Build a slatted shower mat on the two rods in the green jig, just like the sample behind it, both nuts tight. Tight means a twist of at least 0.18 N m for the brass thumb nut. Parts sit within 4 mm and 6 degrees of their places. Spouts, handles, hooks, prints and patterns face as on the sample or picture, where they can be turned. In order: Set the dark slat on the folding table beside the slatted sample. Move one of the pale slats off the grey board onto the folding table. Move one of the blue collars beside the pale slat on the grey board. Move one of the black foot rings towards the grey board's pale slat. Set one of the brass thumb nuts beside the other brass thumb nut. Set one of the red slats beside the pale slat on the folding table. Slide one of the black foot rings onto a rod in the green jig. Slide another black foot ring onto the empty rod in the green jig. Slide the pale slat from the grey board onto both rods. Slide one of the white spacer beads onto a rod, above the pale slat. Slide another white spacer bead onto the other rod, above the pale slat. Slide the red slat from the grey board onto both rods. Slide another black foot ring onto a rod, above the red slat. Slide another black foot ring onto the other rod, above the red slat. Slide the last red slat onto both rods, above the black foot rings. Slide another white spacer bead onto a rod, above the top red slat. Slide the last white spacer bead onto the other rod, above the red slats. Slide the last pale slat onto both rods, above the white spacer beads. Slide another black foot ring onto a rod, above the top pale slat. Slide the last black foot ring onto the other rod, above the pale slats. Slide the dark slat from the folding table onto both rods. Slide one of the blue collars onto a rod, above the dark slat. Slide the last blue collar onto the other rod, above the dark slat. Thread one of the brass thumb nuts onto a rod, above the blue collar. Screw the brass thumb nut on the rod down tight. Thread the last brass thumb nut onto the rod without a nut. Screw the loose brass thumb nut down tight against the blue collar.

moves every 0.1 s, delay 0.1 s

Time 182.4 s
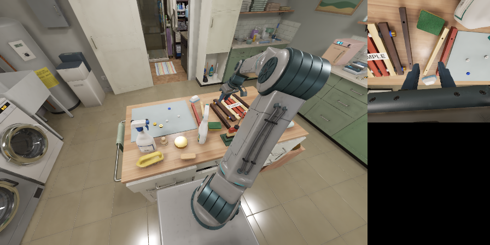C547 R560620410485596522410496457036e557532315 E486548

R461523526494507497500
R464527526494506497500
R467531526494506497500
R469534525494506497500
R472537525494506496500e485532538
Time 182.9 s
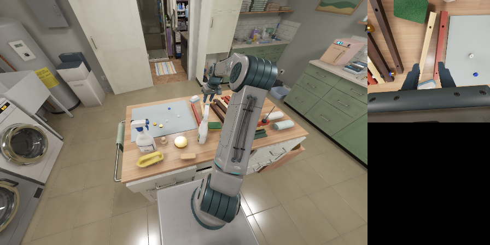C547 R542632423492599513405497468036e548541334 E486548

R475539524494506496500e484536538
R477540523495506497500
R479538521495505498500
R483531517496504498500
R489522513498503498500
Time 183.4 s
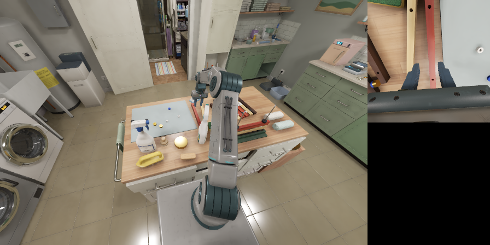C547 R528654436499600502402500479036e539561353 E486548

R494512507499502499500
R497505502
hold
hold
R500499500
R500504500500500500495
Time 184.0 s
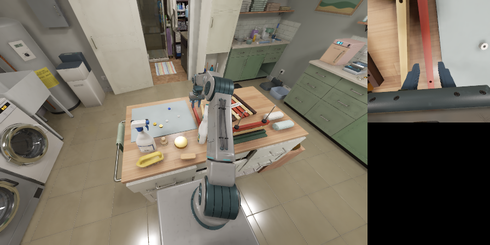C547 R525659439501600500402501481036e535568358 E486548

R500511500
R500519500
R500524500
R500524500
R500522500
